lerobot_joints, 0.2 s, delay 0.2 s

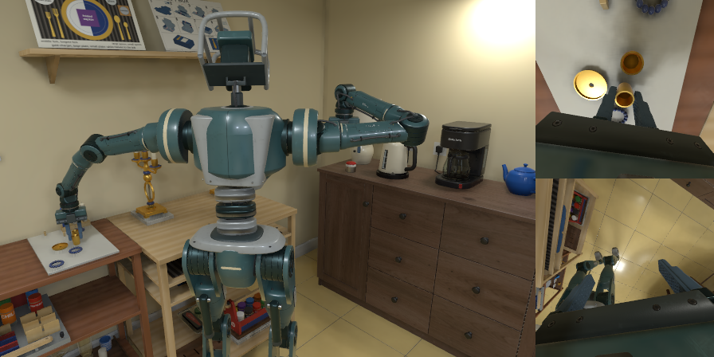R joints 114 84 -88 129 -71 108 -131, 299 -335 409, 0 0 -100, 0 -100 0, 110. L joints 23 83 -89 40 -33 48 -32, 157 753 46, 0 0 -100, 57 -82 0, 29. Torso joints 480. Base. Camera -1071 -280 696, 94 16 -28, 16 -99 -2
{"right_j1.pos": 114.4, "right_j2.pos": 83.9, "right_j3.pos": -88.2, "right_j4.pos": 129.3, "right_j5.pos": -70.7, "right_j6.pos": 108.0, "right_j7.pos": -131.5, "right_grip.pos": 100, "left_j1.pos": 23.3, "left_j2.pos": 82.8, "left_j3.pos": -89.2, "left_j4.pos": 39.7, "left_j5.pos": -33.0, "left_j6.pos": 48.2, "left_j7.pos": -32.0, "left_grip.pos": 26, "t1.pos": 480.3, "forward.pos": 0.0, "left.pos": 0.0, "turn_left.pos": 0.0}

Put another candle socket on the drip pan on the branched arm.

{"right_j1.pos": 114.4, "right_j2.pos": 84.0, "right_j3.pos": -88.2, "right_j4.pos": 129.3, "right_j5.pos": -70.8, "right_j6.pos": 108.0, "right_j7.pos": -131.6, "right_grip.pos": 100, "left_j1.pos": 24.9, "left_j2.pos": 87.3, "left_j3.pos": -88.6, "left_j4.pos": 45.5, "left_j5.pos": -36.3, "left_j6.pos": 48.1, "left_j7.pos": -29.2, "left_grip.pos": 15, "t1.pos": 480.4, "forward.pos": 0.0, "left.pos": -0.2, "turn_left.pos": 0.0}
